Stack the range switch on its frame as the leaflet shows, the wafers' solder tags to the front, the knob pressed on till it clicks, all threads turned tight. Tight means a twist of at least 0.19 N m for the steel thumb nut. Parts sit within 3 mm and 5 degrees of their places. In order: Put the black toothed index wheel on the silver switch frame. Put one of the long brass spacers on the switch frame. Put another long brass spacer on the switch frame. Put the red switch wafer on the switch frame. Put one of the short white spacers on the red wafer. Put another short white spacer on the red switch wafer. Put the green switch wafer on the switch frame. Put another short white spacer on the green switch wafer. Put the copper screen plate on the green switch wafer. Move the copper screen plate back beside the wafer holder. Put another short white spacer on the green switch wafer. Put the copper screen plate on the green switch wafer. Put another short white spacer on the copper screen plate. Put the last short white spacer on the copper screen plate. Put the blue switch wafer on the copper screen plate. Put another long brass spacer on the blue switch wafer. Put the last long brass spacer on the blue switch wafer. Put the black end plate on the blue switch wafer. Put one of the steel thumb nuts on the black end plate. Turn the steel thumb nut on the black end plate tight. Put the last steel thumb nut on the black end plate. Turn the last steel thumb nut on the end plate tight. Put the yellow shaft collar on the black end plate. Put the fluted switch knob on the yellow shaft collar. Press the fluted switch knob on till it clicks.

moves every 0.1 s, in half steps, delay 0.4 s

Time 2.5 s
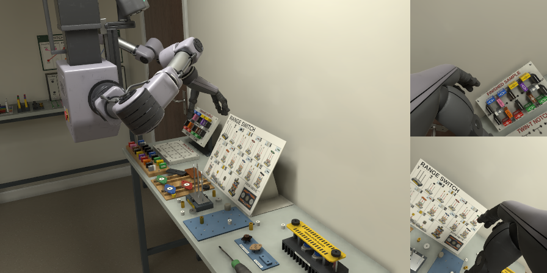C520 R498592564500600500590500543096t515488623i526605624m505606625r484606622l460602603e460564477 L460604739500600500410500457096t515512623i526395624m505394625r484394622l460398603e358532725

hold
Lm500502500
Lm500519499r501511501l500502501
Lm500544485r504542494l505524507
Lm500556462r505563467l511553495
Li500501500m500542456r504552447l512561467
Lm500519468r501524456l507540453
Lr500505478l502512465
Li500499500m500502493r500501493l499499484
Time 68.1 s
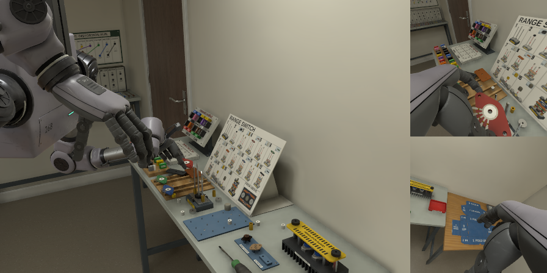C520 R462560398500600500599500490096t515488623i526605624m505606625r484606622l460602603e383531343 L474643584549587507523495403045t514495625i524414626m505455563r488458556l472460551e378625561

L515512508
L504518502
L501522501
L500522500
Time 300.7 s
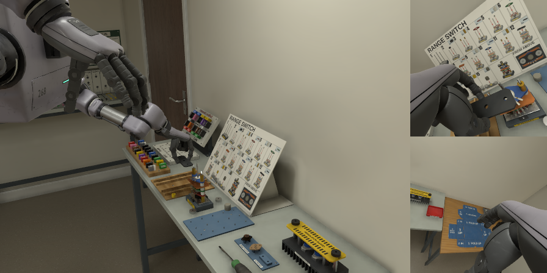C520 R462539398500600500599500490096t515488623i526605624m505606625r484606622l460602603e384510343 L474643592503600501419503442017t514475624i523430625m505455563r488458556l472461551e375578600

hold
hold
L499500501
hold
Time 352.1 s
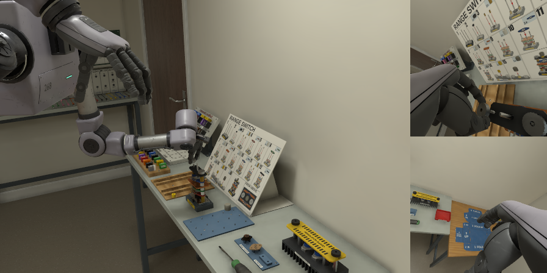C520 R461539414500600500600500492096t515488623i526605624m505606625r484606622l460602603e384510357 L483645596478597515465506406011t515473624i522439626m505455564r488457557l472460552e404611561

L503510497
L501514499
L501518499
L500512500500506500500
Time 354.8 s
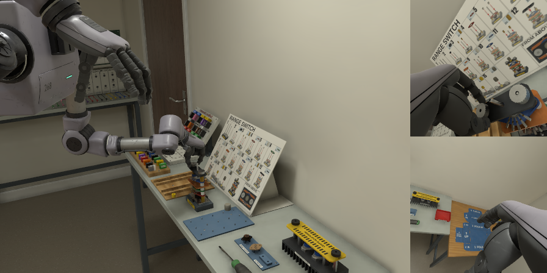C520 R461539414500600500600500492096t515488623i526605624m505606625r484606622l460602603e384510357 L484649595490596526425510435013t514474624i522437626m505455563r488457556l472460551e389610564

Lt500503500m500501507r500501505l500501505
Li500498500m500500505r500501505l500501504
Lt500499500r500501504
Lt500499500l500501502
hold
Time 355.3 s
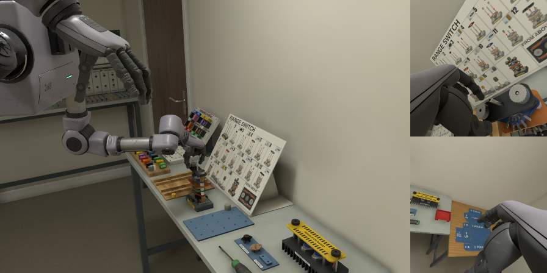C520 R461539414500600500600500492096t515488623i526605624m505606625r484606622l460602603e384510357 L484649595490596526425510435025t515482624i523428626m505457569r488458561l473461555e389610564

L497502500499500493500
L494504500498502486500
L489506502498504477500
L490506501499506472500m500500501
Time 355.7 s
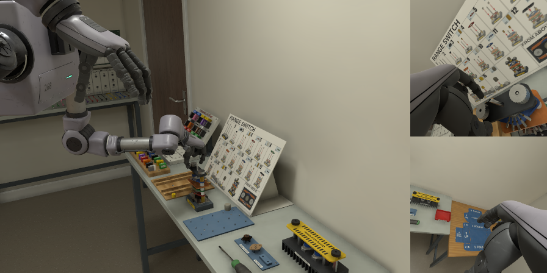C520 R461539414500600500600500492096t515488623i526605624m505606625r484606622l460602603e384510357 L484649595490596526425510435026t515482624i523426626m505457574r489460566l473463559e389610564

L487508501497504467500
L489506499497504467500
L489506499497502473500
L493506495498502480500
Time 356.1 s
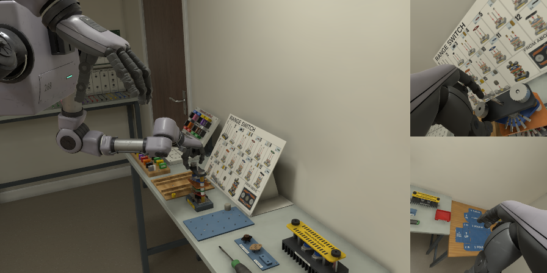C520 R461539414500600500600500492096t515488623i526605624m505606625r484606622l460602603e384510357 L483650595502597525425518436025t515482624i523426626m505457574r489460566l473463559e384609566

L497504484
L496502474
L493500471
L486500475
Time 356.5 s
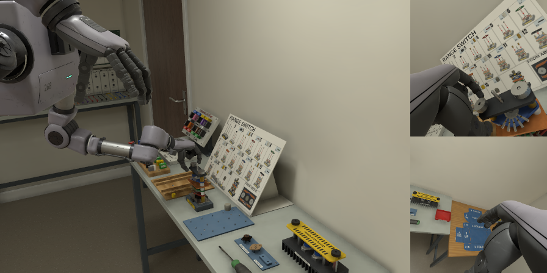C520 R461539414500600500600500492096t515488623i526605624m505606625r484606622l460602603e384510357 L482651595523595523429532437025t515482624i523426626m505457575r489460566l473463559e373605569

L478500485
L474500492
L471502504i500503499
L471502515
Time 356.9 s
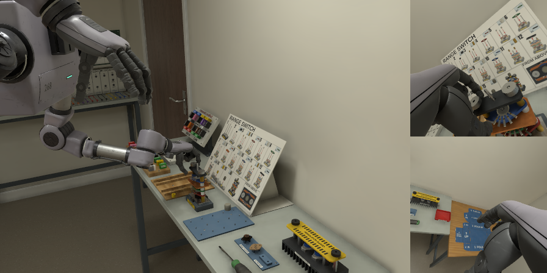C520 R461539414500600500600500492096t515488623i526605624m505606625r484606622l460602603e384510357 L481652590525594523430534438026t515482624i523425626m505457575r489460566l473463559e371605565

L474502528
L484504536
L504500531i500496501
L516500526i500494501
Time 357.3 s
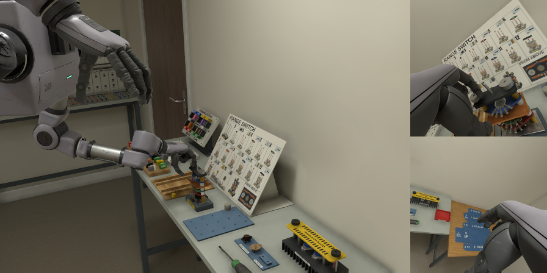C520 R461539414500600500600500492096t515488623i526605624m505606625r484606622l460602603e384510357 L477651588526594523429535438025t515482624i523427625m505457575r489460566l473463559e366604563

L524500521i501491502
L533502510i501488502
L538500498i501486502
L535498485i501489501
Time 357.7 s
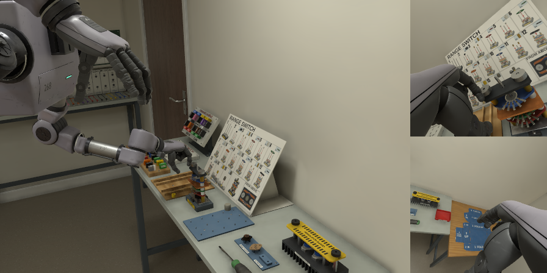C520 R461539414500600500600500492096t515488623i526605624m505606625r484606622l460602603e384510357 L474652594525594523430534438022t515482624i522434624m505457575r489460566l473463559e364601569

L520500477
L507500475i500503500
L496500474i499505500
L488500478i499505500
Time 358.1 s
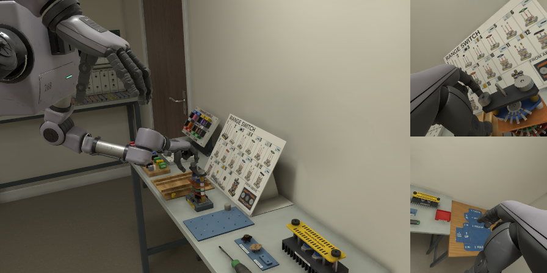C520 R461539415500600500600500492096t515488623i526605624m505606625r484606622l460602603e384510357 L480652595526594523430534438027t515481624i523422626m505457575r489460566l473463559e369603571

L479500486
L474500492i500503499
L470502503
L472502514i499505499
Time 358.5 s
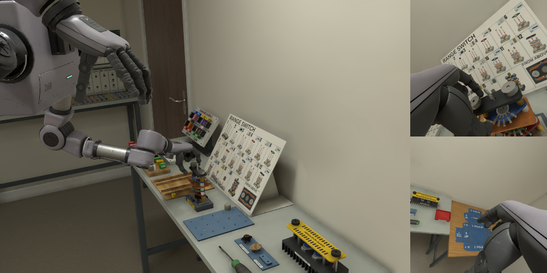C520 R461539414500600500600500492096t515488623i526605624m505606625r484606622l460602603e384510357 L481652590525594523430534438027t515482624i523423626m505457575r489460566l473463559e371605565

L474502528
L483504537
L504500531i500497501
L516500526i500494501
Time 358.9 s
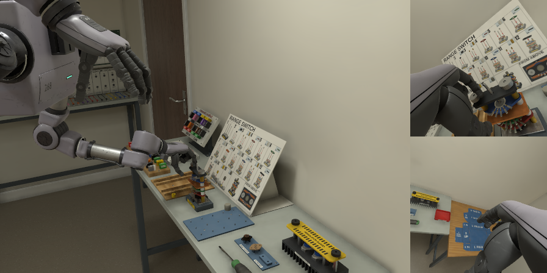C520 R461539414500600500600500492096t515488623i526605624m505606625r484606622l460602603e384510357 L477652588526594522429535438026t515482624i523424625m505457575r489460566l473463559e366604563

L524500521i501490502
L532502512i501487502
L536500498499500499500i501485502
L536498484i501488501
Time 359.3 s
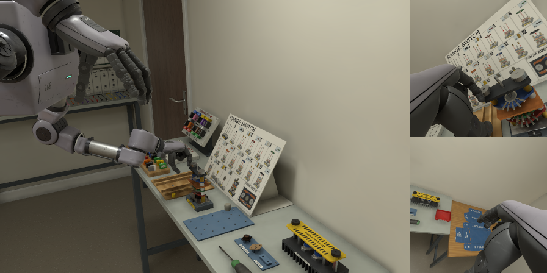C520 R461539414500600500600500492096t515488623i526605624m505606625r484606622l460602603e384510357 L474652594525594523429534438021t515482624i522435624m505457575r489460566l473463559e364602569

L521500476
L508500476i500503500
L496500474i499505500
L487500477i499505500
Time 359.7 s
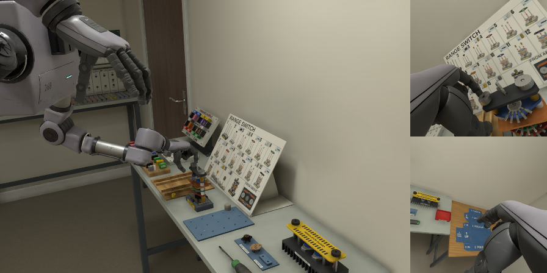C520 R461539415500600500600500492096t515488623i526605624m505606625r484606622l460602603e384510357 L479652596525594523430534437026t515481624i523423626m505457575r489460566l473463559e368603572

L478502485
L475500493i500502499
L473500503i500504499
L472502514
